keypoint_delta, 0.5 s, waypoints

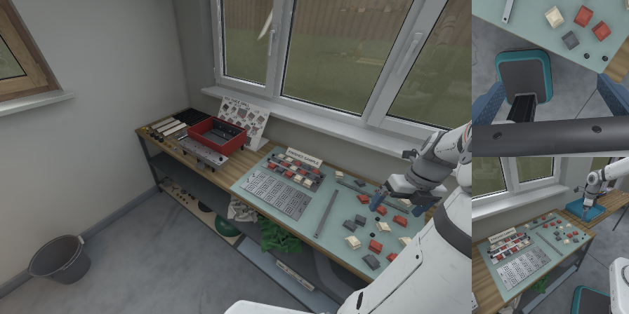R 474 478 343, 0 100 0, 99 0 -15, 110. Base. Head 9 39. Camera 812, 0 63 78, 100 0 0

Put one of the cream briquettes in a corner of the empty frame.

R500501500499500500499500499 B562503504
